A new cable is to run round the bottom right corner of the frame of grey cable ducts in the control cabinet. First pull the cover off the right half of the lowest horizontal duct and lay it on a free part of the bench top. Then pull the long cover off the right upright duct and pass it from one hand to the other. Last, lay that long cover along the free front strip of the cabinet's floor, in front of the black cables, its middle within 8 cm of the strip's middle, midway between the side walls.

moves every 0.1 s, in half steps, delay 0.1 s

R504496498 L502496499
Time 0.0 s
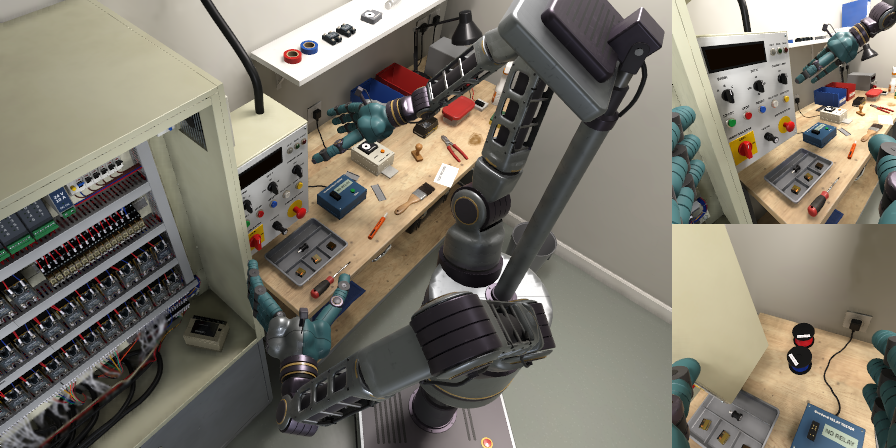C550 R504776573419556516527512595202t500381732i537616735m500616735r463616735e624641511 L485769428495508600599512504202t500620732i537383734m500383734r463383734e549668339

R508498493497496499500t500506500i500494500m500494500r500494500 L500498489500498500500
R516502481495492498500t500511500i500489500m500489500r500489500 L498498473500494500500
R529506465492486497500t500511500i500489500m500489500r500489500 L495498450500490500500
R544510448487482495500t500509499i500489499m500489499r500489499 L494496431500486500500
R551512434484476492500t500507499i500489499m500489499r500489499 L492496411500482500500
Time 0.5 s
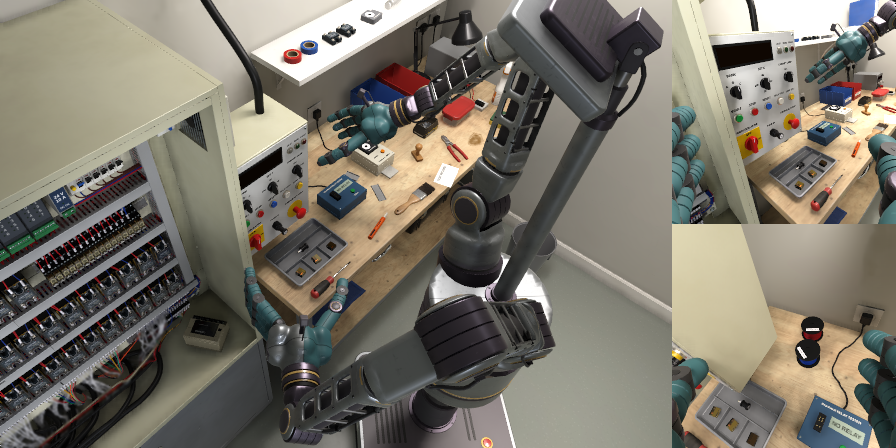C550 R508778568419558508521516597184t500392732i537604735m500604735r463604735e625641510 L483769421490508599599512509202t500620732i537383734m500383734r463383734e551668337

R553514422480472489500t500506500i500489500m500489500r500489500 L491496398501478502500
R549516413477470486500t500507500i500488500m500488500r500488500 L490498392501476502500
R540514408476470484500t500508500i500487500m500487500r500487500 L492498391500476500500
R529510402475470482500t500508500i500488500m500488500r500488500 L493498399502478499500
R521506398475472480500t500509499i500488500m500488500r500488500 L496496411502482499500
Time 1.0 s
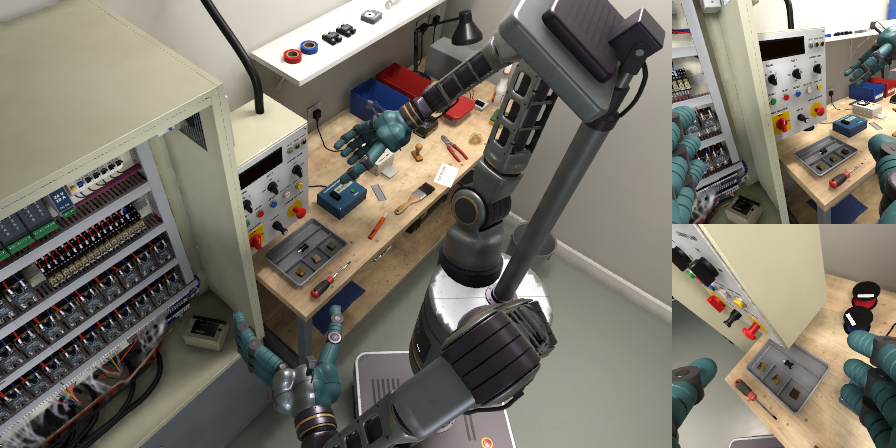C550 R520782546426564480501532595153t500403732i537585734m500585734r463585734e626640507 L480769395471508595595512528202t500620732i537383734m500383734r463383734e560667330

R515502393474474478500t500509499i500488500m500488500r500488500e482498503 L501498433500486500500
R508498391476476479500t500510499i500488500m500488500r500488500e482498503 L502498452500490500500
R498494389478480479500t500510500i500488500m500488500r500488500 L502498473500494500500
R491490387481484480500t500511500i500488500m500488500r500488500 L500496489
R484488388482488482500t500512500i500488500m500488500r500488500
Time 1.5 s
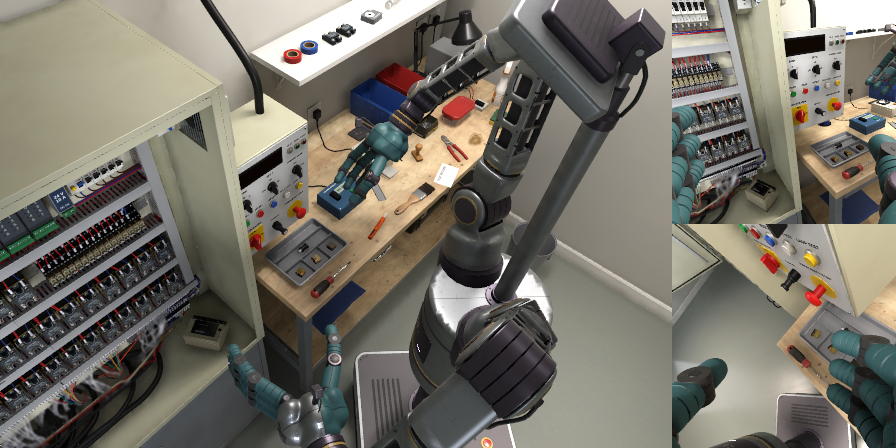C550 R522782518445570455493550586122t500417732i537566734m500566734r463566734e624640506 L479769381461508592592512538202t500620732i537383734m500383734r463383734e564667326

R479486390485490484500t500512500i500488500m500488500r500488500
R471484391486494486500t500511500i500488500m500488500r500488500
R463484392488498487500t500512500i500488500m500488500r500488500
R455484395489504489500t500512500i500488500m500488500r500488500e483500511
R446486399490508491500t500512500i500488500m500488500r500488500e478500515
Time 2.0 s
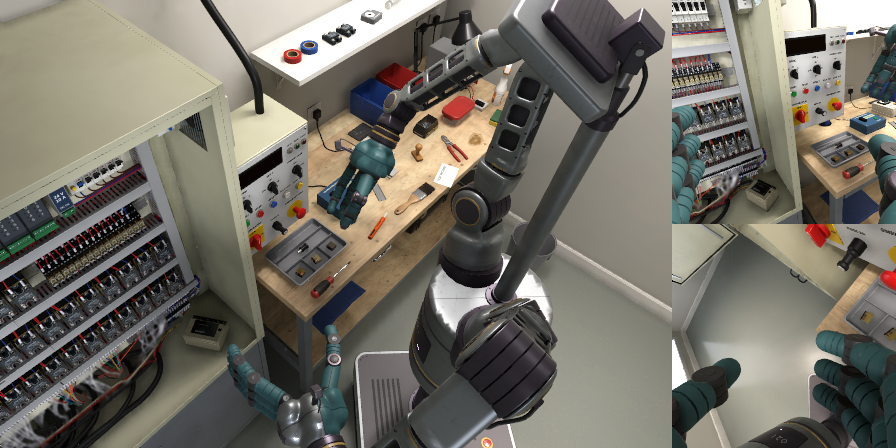C550 R515780490458572445498560580086t500434732i537548735m500548735r463548735e624640506 L479769381461508592592512538202t500620732i537383734m500383734r463383734e565666326

R439488404490512491500t500512500i500495500m500495500r500495500e473502524
R434490406491516493500t500512500i500495500m500495500r500495500e467506531
R430490412491520495500t500512500i500497500m500497500r500497500
R429490415493522499500t500512500
R425492416491526499500t500506500i500500501m500500501r500500501
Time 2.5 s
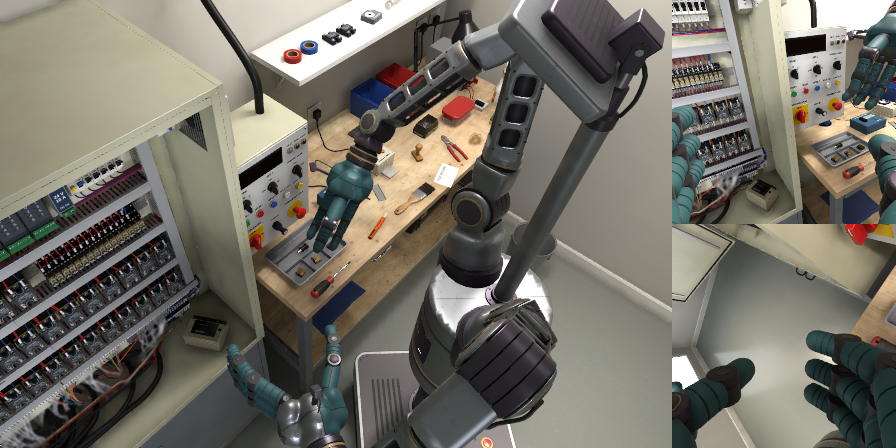C550 R497779467459574447514563576058t500451732i537538734m500538734r463538734e617640511 L478769381461508592592512538202t500620732i537383734m500383734r463383734e565666326

R422492420492530501500t500508498i500494499m500494499r500494499
R419494423493534503500t500502500i500499500m500499500r500499500
R418492425493536505500i500499500m500499500r500499500
R425494433495536504500t500510498i500496499m500496499r500496499
R434490445495532504500t500501500i500501500m500501500r500501500
